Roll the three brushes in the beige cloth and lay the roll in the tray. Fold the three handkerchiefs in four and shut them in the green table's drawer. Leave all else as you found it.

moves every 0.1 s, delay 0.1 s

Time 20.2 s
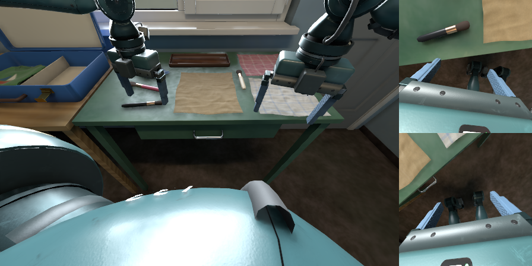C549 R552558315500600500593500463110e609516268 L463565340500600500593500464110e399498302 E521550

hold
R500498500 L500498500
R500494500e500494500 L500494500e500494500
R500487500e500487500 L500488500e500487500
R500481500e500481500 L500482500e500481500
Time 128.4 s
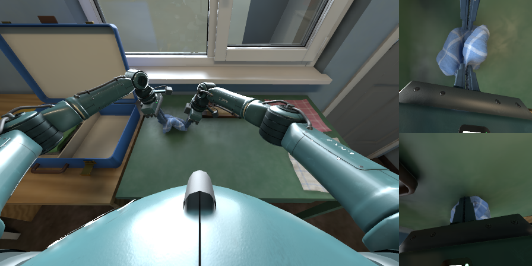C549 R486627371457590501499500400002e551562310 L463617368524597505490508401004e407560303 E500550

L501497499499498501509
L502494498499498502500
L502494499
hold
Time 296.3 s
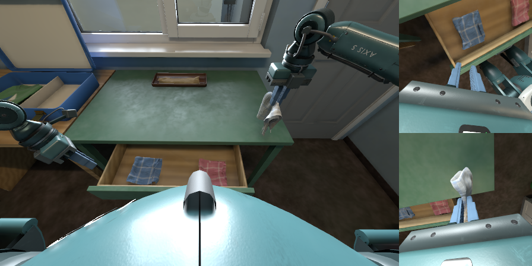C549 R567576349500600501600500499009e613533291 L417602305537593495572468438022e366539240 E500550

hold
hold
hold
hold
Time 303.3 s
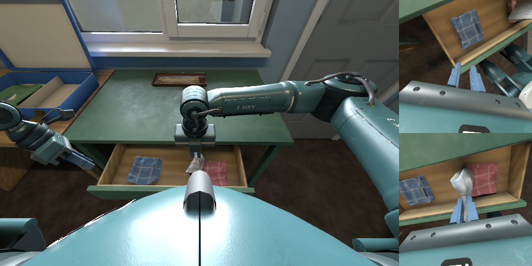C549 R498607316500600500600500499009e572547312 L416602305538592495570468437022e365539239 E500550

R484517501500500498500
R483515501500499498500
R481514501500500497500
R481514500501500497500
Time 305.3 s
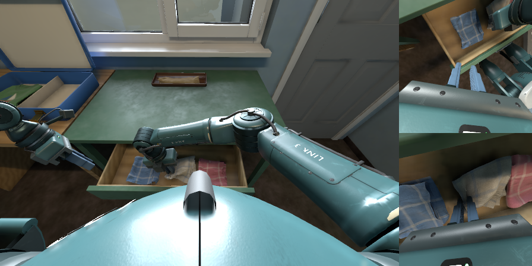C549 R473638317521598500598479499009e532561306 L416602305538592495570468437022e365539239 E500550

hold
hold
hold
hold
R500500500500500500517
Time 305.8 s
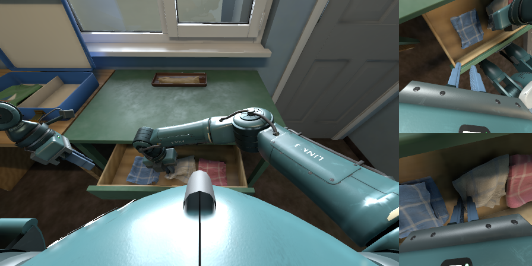C549 R473638317521598500598479499009e532561306 L416602305538592495570468437022e365539239 E500550

hold
hold
hold
hold
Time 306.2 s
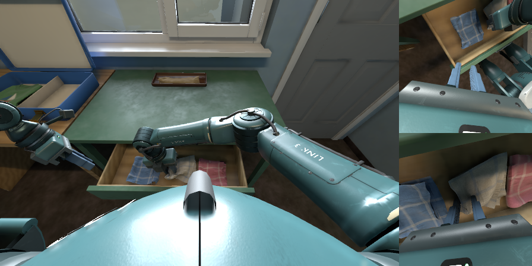C549 R473638317521598500598479499026e532561306 L416602305538592495570468437022e365539239 E500550

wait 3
R497499500
R493496500500500502500
R489489500500500504500
R488483501500500506500
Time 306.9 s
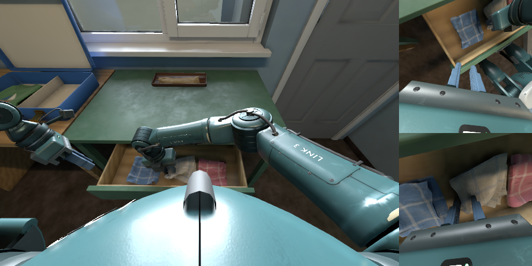C549 R471637317519598500598481499026e531561306 L416602305538592495570468437022e366539239 E500550

R491478500500500507500
R495475500500500507500
R498473500500500506500
R500474500500500506500
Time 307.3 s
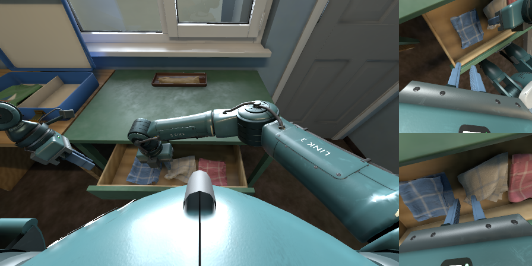C549 R467627317509600500600491499026e536556309 L416602305538592495570468437022e365539239 E500550

R503474500500500505500
R506474500500500504500
R508476500500500503500
R509479500500500502500
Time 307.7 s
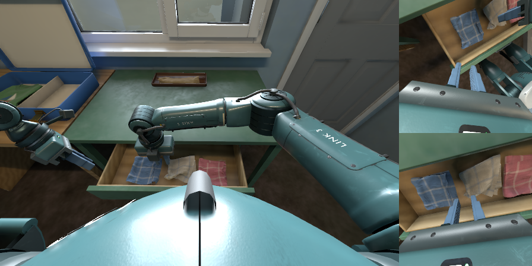C549 R469616317502600501600498499026e543551311 L416602305538592495570468437022e365539239 E500550

R507484500499500502500
R505490500
R503496500
hold
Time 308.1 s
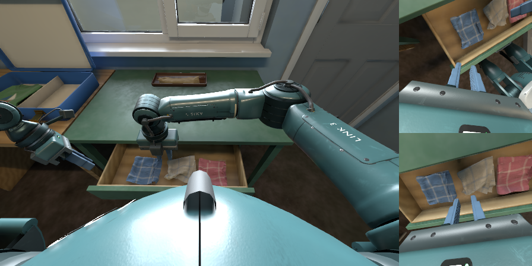C549 R472610317500600500600500499026e546549312 L416602305538592495570468437022e365539239 E500550

R500500500
hold
R500500500500500500512
R500504501
R500510502500499499500
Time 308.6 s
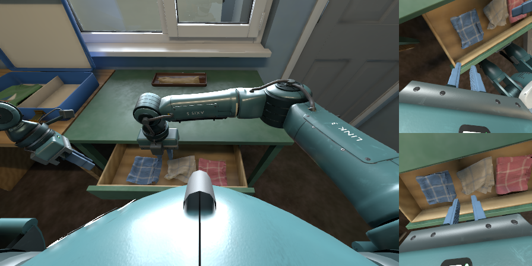C549 R472610317500600500600500499037e546549312 L416602305538592495570468437022e365539239 E500550

R501518504500498498500
R501525505500498497500
R501529505500498497500
R500531504500498497500
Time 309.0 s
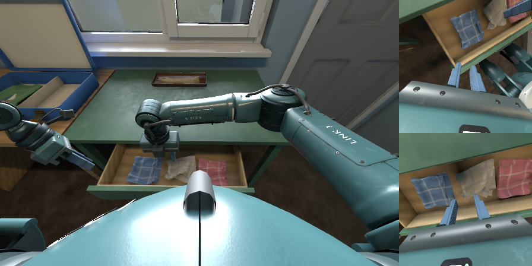C549 R472618319503600500600497501038e544553311 L416602305538592495570468437022e365539239 E500550

R500530503501498497500
R500528501500499497500
R500521501500499498500
R500514501500499498500
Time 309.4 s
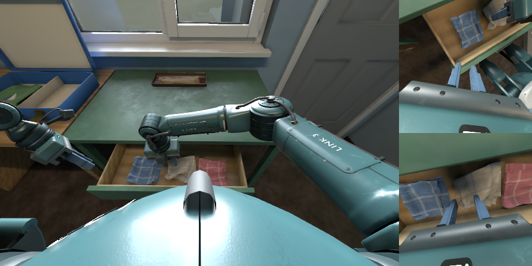C549 R472631320508600500600492504038e540558309 L416602305538592495570468437022e365539239 E500550

R500506500
R500502499
hold
hold
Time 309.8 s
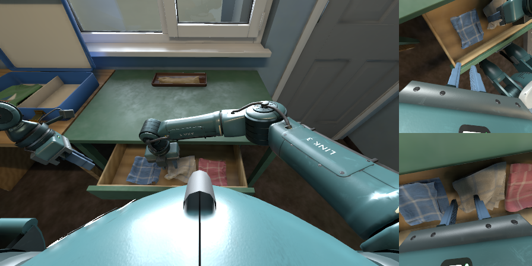C549 R472633320509600500600491504038e539559309 L416602305538592495570468437022e365539239 E500550

R500501500
R501503501500499500500
R502506502500498500500
R502508503500498500500
R501509502500498500500
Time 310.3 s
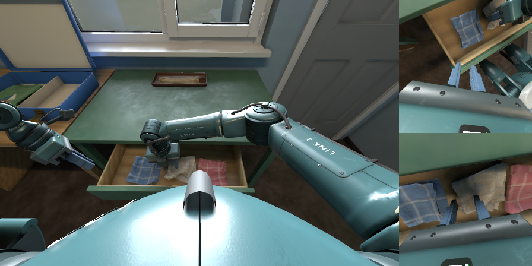C549 R473635321509600500599491506038e539560308 L416602305538592495570468437022e365539239 E500550

R501510501
R501511500
R500510500
R499507500
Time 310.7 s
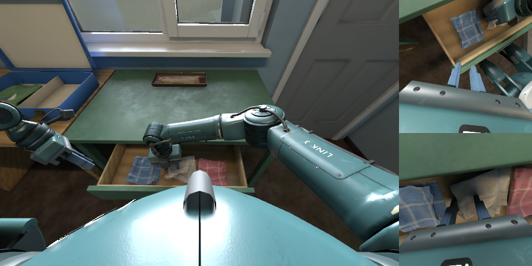C549 R473639321509600500599491508038e538562307 L416602305538592495570468437022e365539239 E500550

R500504500
hold
hold
R502502501500500500494
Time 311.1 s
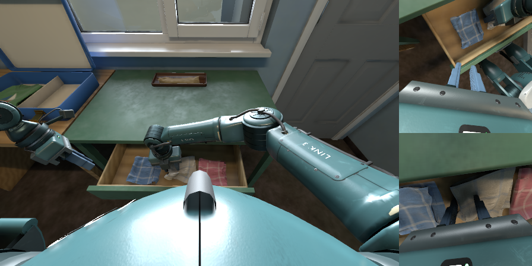C549 R473640321509600500599491508038e538562307 L416602305538592495570468437022e365539239 E500550

R504502501
R507502501500500500494
R507502501
R506501501500500499494
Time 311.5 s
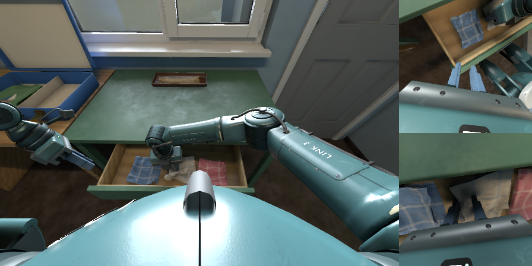C549 R474641321508600500599492508027e540562308 L416602305538592495570468437022e365539239 E500550

R506501501
R504502500500500500494
hold
R501502500500500500494
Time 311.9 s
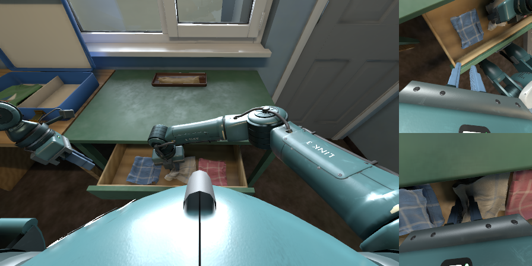C549 R476641321508600500599492508016e541562308 L416602305538592495570468437022e365539239 E500550

hold
R500502500500500500496
hold
R500503499499500500497
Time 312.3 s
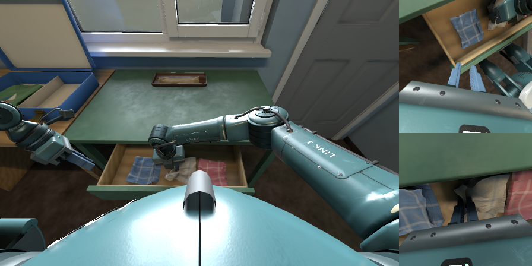C549 R476640322509600501599491508006e541562308 L416602305538592495570468437022e365539239 E500550

hold
hold
hold
R501499499
R501495498499500500500
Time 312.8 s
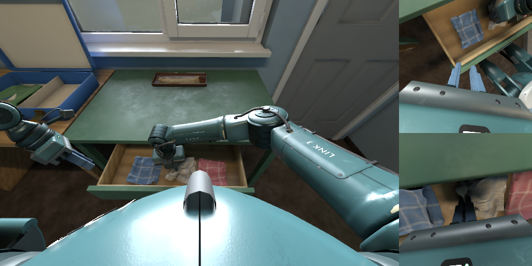C549 R476640321509600500599491508004e541562308 L416602305538592495570468437022e365539239 E500550

R501488496497500501500
R502481494495500502500
R503478491492501503500
R504478490489501503500
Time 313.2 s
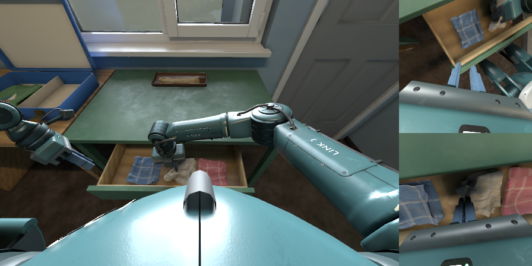C549 R477635319506600495599494508003e545560310 L416602305538592495570468437022e365539239 E500550

R505478490488500503500
R505480492489500504500
R504485494492501503500
R503491496495501502500
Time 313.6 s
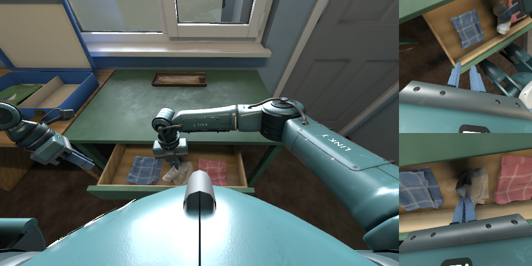C549 R479626316501598479600501508003e550558311 L416602305538592495570468437022e365539239 E500550

R502496498497500501500
hold
R500500500
hold
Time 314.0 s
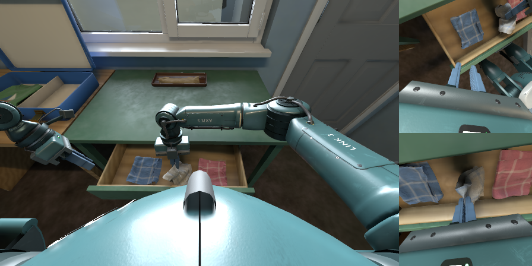C549 R479624315499597476600502508003e551558311 L416602305538592495570468437022e365539239 E500550

hold
R498501501
R496504502501499499500
R494508504502499498500
R492510505503498497500
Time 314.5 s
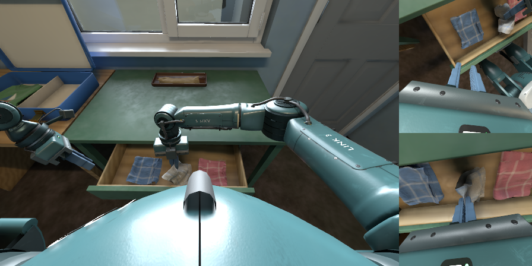C549 R478626316501597477600501509003e549559311 L416602305538592495570468437022e365539239 E500550

R491512507505498497500
R492514508506498497500
R493515508508498497500
R493516507509498496500
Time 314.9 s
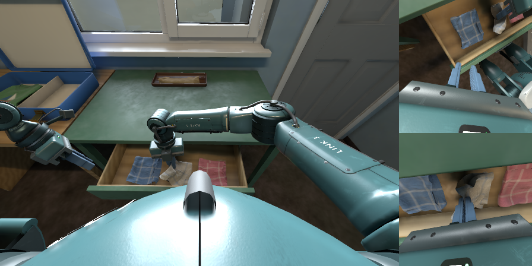C549 R475631319506599485599495511003e541560309 L416602305538592495570468437022e365539239 E500550

R493515507509498495500
R494514506508498495500
R496510505506498495500
R498507503504499497500
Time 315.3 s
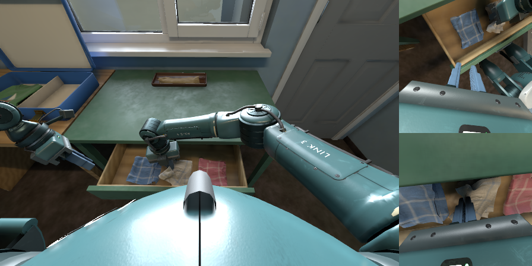C549 R472637321514599496598487513003e534560307 L416602305538592495570468437022e365539239 E500550

hold
R500501500501500500500
R500500500
hold
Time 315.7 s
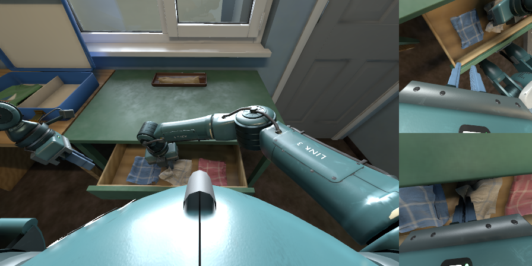C549 R472638322515599498598485513003e533560306 L416602305538592495570468437022e365539239 E500550

R500500500500500499521
hold
R500500500500500500500
hold
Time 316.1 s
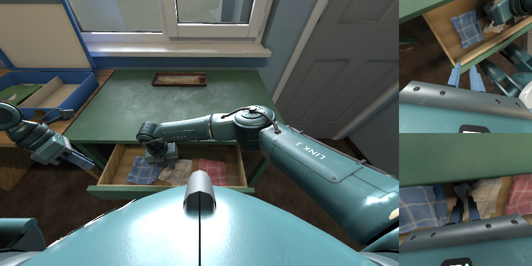C549 R472638322516599498598485513022e533560306 L416602305538592495570468437022e366539239 E500550

hold
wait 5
R497499499501501500500
R494497499502502501500
R491491498503503502500
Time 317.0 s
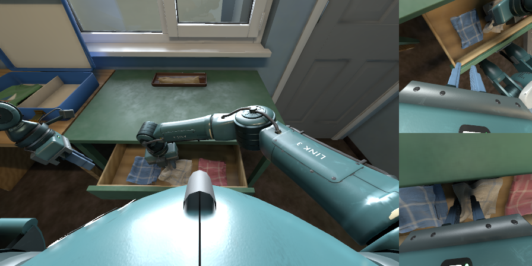C549 R471638321515599499598485512024e532560306 L416602305538592495570468437022e365539239 E500550

R490484497504504504500
R492479497503505505500
R495477498502504506500
R499477497501503505500
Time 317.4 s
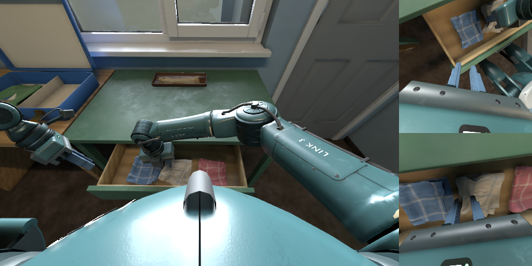C549 R468631320510599503599490506024e535556308 L416602305538592495570468437022e365539239 E500550

R501477497500503504500
R503477497500503503500
R505477497499502503500
R508477497499502503500
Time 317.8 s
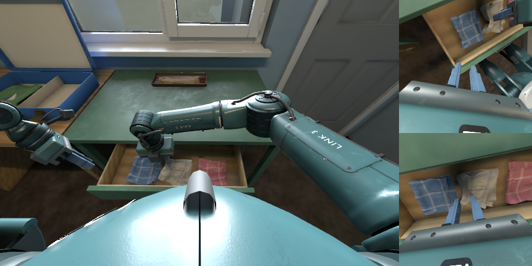C549 R468621319504600504600496502024e540551311 L416602305538592495570468437022e365539239 E500550

R509478497499502503500e517493505
R510480497498501502500e515494504
R511482497498501501500e514495503
R509487498
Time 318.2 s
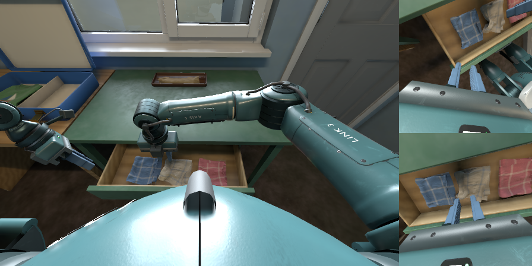C549 R472612318500600502600500500024e547549313 L416602305538592495570468437022e365539239 E500550

R506492498499500500500
R503497499
R501499500
hold
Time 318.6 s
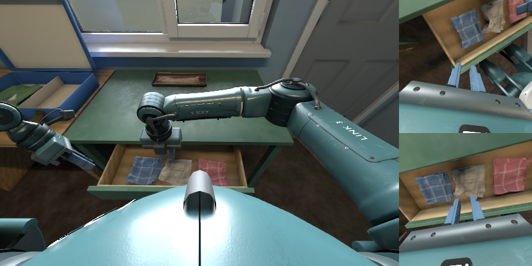C549 R474609317500600500600500499024e549548313 L416603305538592495570468437022e365539239 E500550

hold
R497503499500500500494
R495507499
R491515497500500500494
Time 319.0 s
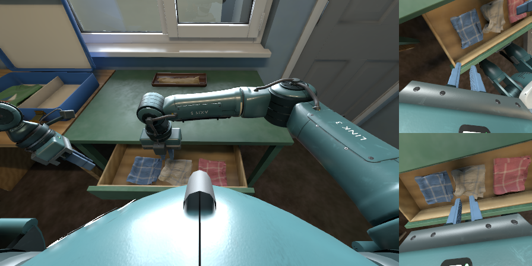C549 R473610317500600500600500499018e548549313 L416602305538592495570468437022e365539239 E500550

R488521496
R487525496500500500495
R488526496500500500500
R491527496
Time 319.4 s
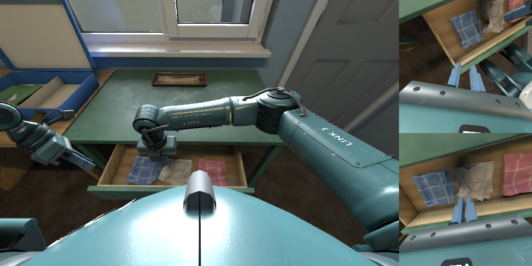C549 R468620316500600500600500499006e542554311 L416602305538592495570468437022e365539239 E500550

R493528496
R494528497
R495528497
R497528497
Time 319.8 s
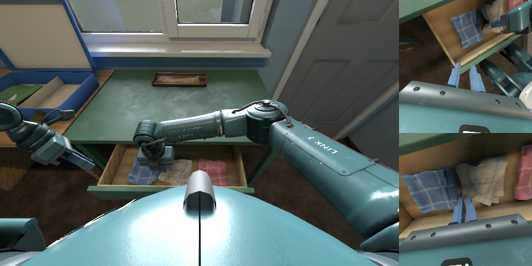C549 R466632314500600500600500499006e538560308 L416602305538592495570468437022e365539239 E500550

R499526497
R500520497500500500497
R500512498
R500506498500500500506
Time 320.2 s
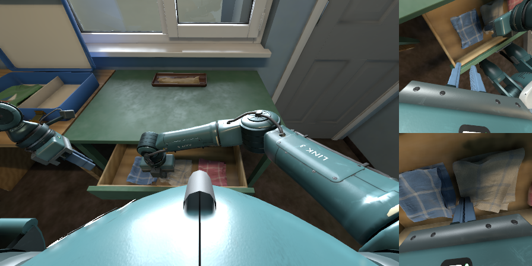C549 R465641313500600500600500499000e537564306 L416602305538592495570468437022e365539239 E500550

hold
hold
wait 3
R501502499
R501502497
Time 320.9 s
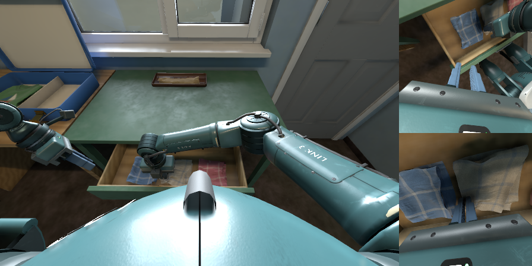C549 R465641313500600500600500499005e536564306 L416603305538592495570468437022e365539239 E500550

R502502494
R502502491
R502502490
R502502491
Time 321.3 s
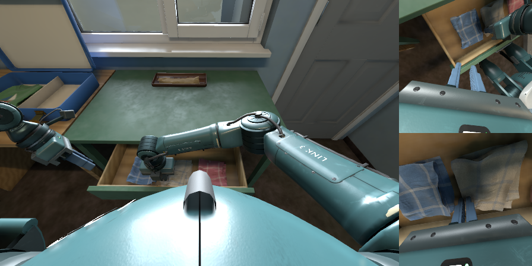C549 R466641310500600500600500499005e537565306 L416602305538592495570468437022e365539239 E500550

R502502493
R502502495
hold
hold
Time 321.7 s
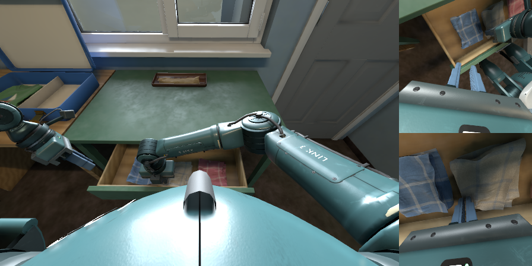C549 R466641308500600501600500499005e538565306 L416602305538592495570468437022e365539239 E500550

hold
R501497499
R501492499
R500482500
R501474501
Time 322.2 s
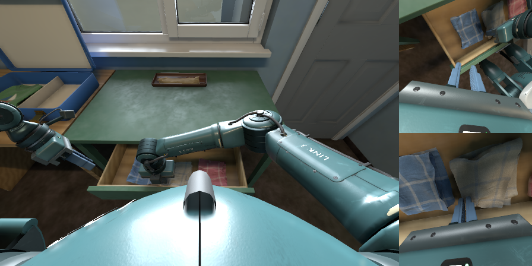C549 R466637307500600500600500499005e538563307 L416602305538592495570468437022e365539239 E500550

R503470503
R506470505
R508470507
R511471508
